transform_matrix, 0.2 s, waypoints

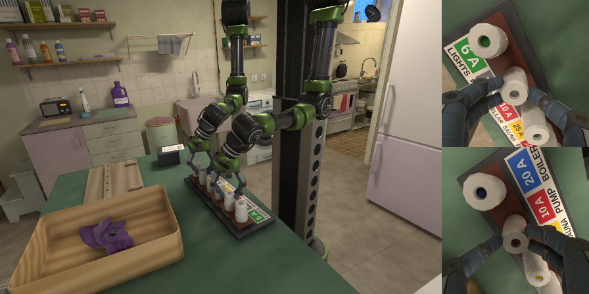R 471 -33 93, 0 1 -100, -84 54 1, 29, tips 0 -25 145, 12 20 145, -12 22 146. L 501 169 93, -1 1 -100, 76 -65 -1, 29, tips 0 24 145, 12 -23 146, -12 -22 146. Base. Camera 902 685 529, -55 -74 -38, -78 62 -7
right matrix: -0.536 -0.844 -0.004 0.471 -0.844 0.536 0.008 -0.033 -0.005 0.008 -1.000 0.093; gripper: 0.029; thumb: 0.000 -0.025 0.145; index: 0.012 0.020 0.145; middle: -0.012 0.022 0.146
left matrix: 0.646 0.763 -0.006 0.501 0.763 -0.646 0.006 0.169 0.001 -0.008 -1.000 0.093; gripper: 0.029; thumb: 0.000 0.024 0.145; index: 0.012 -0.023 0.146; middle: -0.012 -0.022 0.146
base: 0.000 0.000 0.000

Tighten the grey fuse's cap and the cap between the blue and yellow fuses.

right matrix: -0.948 -0.317 -0.002 0.471 -0.317 0.948 0.001 -0.034 0.002 0.001 -1.000 0.094; gripper: 0.011; thumb: 0.000 -0.010 0.140; index: 0.012 0.014 0.144; middle: -0.012 0.009 0.142
left matrix: 0.857 0.515 -0.004 0.502 0.515 -0.857 0.001 0.169 -0.003 -0.003 -1.000 0.094; gripper: 0.014; thumb: 0.000 0.011 0.140; index: 0.012 -0.012 0.143; middle: -0.012 -0.014 0.143
